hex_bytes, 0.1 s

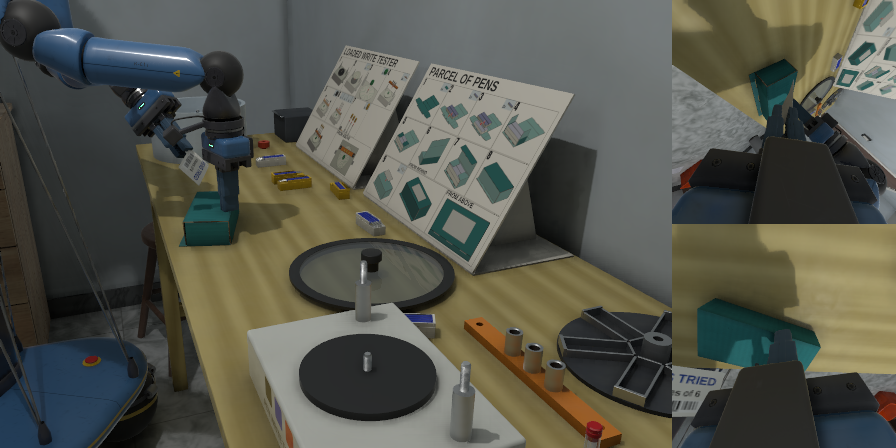R -191 356 1031, 0 100 -1, 57 0 -82, 0. L -299 289 1162, 61 67 -42, 72 -69 -5, 8. Base. Camera 413, 0 36 93, 100 1 0

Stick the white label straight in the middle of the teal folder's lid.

800800800800800800FFF80080180080C7FD7FBE77800800800
